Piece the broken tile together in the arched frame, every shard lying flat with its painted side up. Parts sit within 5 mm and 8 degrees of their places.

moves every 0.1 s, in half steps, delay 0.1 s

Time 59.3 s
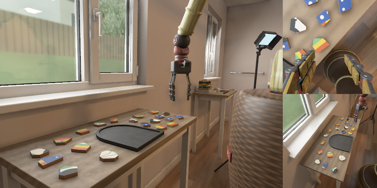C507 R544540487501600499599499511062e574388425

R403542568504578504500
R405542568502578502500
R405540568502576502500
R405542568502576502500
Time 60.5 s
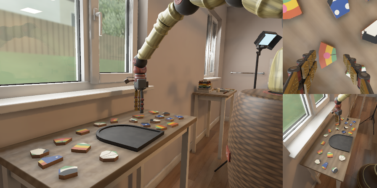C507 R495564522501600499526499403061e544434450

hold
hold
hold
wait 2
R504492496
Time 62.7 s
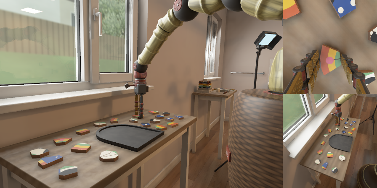C507 R496571523500600500527500404046e544438452

hold
hold
R502494496500500500494
hold
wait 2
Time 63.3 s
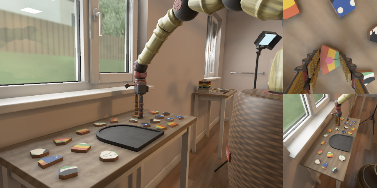C507 R496571523500600500527500404045e544438452

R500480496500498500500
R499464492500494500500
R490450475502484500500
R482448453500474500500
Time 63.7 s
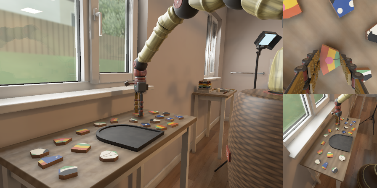C507 R495567522500600500529500404045e544436451

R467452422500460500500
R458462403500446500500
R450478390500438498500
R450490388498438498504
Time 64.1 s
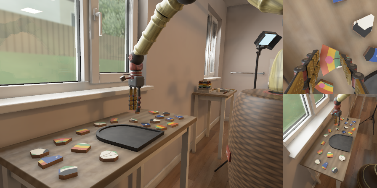C507 R488559507500600501557501418046e541424443

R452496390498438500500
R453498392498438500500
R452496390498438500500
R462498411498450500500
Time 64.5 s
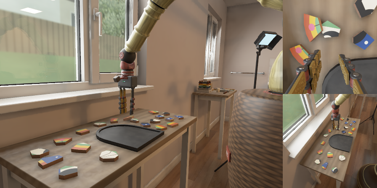C507 R478559485500600500587500450040e536418431

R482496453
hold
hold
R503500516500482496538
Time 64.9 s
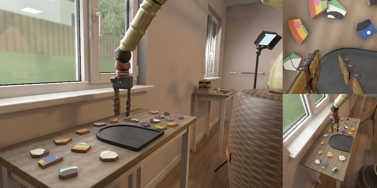C507 R474559476500600500594500465040e533415426

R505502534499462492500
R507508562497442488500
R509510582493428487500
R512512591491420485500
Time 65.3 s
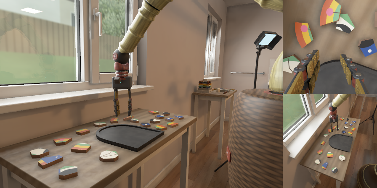C507 R475560485506600499600494494050e531420430

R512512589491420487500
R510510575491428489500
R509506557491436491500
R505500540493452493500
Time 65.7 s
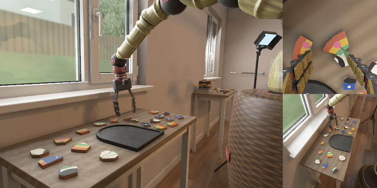C507 R477564502516599497588487546078e529435439

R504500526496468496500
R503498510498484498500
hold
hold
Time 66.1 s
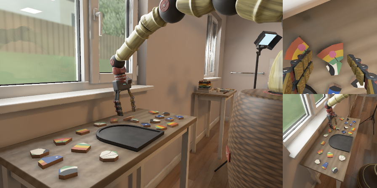C507 R477564507519598497576487563078e528443443

hold
R502502498
R506508499500502500500
R508512497
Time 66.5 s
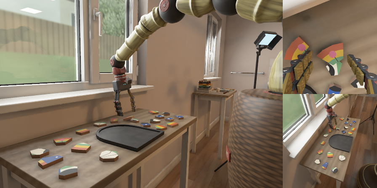C507 R478566507519598497577487563078e528444443

R508510497
R506510497
R506512497
R504510496
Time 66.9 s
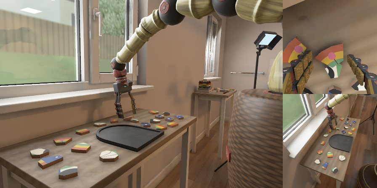C507 R479568507519598497577487562078e528445443

R504506496500500500481
hold
R504500498
hold
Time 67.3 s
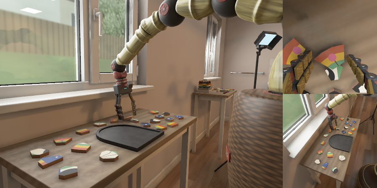C507 R479570507519598497577487562076e528446443

hold
hold
hold
hold
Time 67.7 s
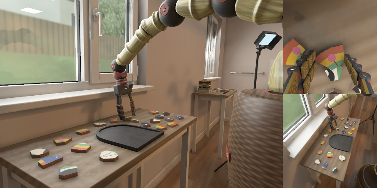C507 R479570507519598497577487562062e528446444

R502496496500500500496
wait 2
R502480496500498500500
R501464490500494502500
R494448472500490504500
R487448447499484508500
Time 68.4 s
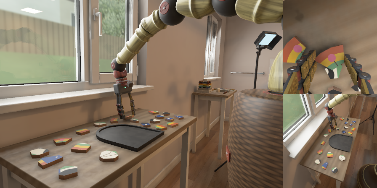C507 R479568507519598497576487564062e528443443

R477460414497474512500
R470478386495464516500
R467490372498460518500
R465494371498458518500
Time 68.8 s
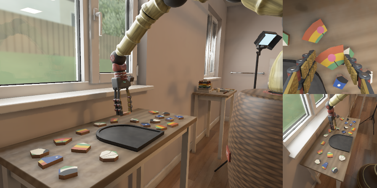C507 R475561492512599498565494576062e529428434

R465496372498458518500
R465498372500458518500
R465500372502458518500
R467500374502458518500
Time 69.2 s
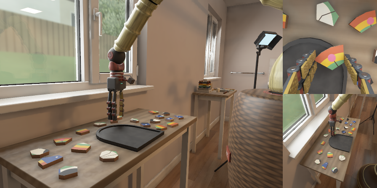C507 R467560466499600500541500591062e529415421

R471508392503462516500
R477514414503466514500
R483516439503474510500
R489510463501484506500
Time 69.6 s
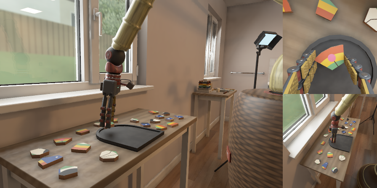C507 R462562444489599501515500599062e527410409

R494504482500492502500
hold
hold
hold
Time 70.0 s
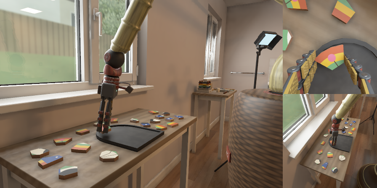C507 R460564439486599501507500600062e526411407

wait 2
R502496500
R502496502
hold
R502496500500500502500
hold
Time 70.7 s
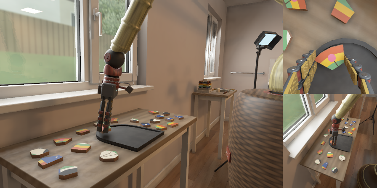C507 R460564440486599501507500600062e527411407

hold
hold
R502500502
R502504504500502500500
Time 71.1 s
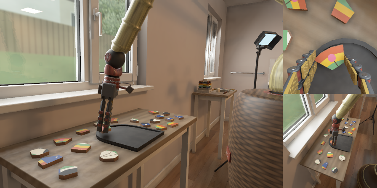C507 R460564440486599501507500600062e527411407

R503504506500504500500
R503504506
R502510504
R502516500
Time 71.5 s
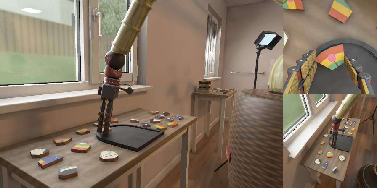C507 R460566441486599501509500600062e526412408

R500514498
R498504498
R498498498
hold
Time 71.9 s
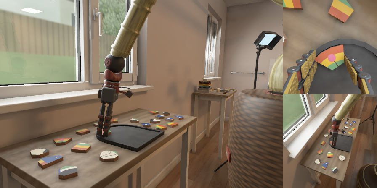C507 R459569441486599501509500600062e525414409

hold
hold
R502498500500500500510
R502498500500500500507
hold
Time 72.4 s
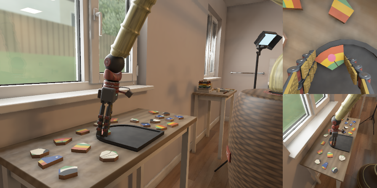C507 R459569441486599501509500600062e525414409

hold
hold
hold
hold
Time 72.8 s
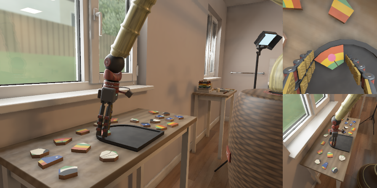C507 R459569441486599501509500600069e525414409

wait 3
R500482498500504500500
R498468496498510500492
R489458493496524500500
R483462489494540499500
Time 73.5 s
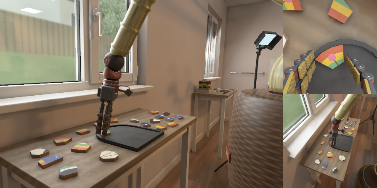C507 R459565440486599501514501599069e526411408

R468472483492566497500
R454486478488588497500
R449498472488600497500
R448498474488602497500
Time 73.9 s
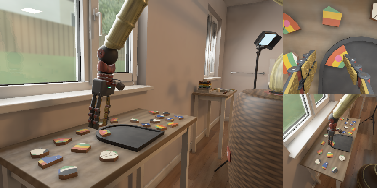C507 R453561438488599501551505586061e523411405

R449496472490602497500
R450494474490602497500
R450496474490602497500
R450496474492604497500
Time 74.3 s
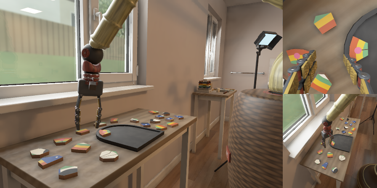C507 R441561432493600501597507522061e516418401

R450496474494604497500
R450496474494604497500
R450496474496602496500
R450498474496600496500
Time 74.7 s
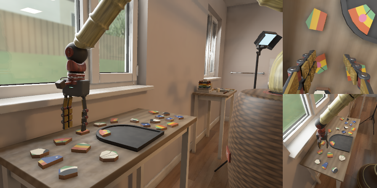C507 R431561427496600501592504460061e511422399

R456504478498592498500
R466512483498582498500
R479512490500560500500
R487510493500540500500
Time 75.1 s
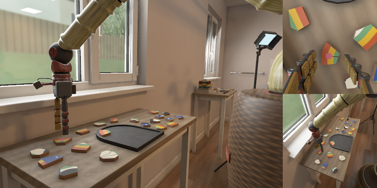C507 R422563422500600500549500413061e505430396

R494502497500520502500
R500498500
hold
R504498502500500500500
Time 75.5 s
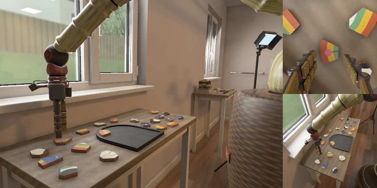C507 R420565421500600500532500405061e504433395

hold
hold
R504508502
R506520503
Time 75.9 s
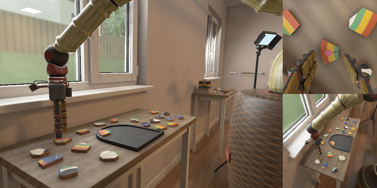C507 R420565421500600500532500405061e504433395

R506526503
R504522504
R504512502500498500500
R504504500500498500480
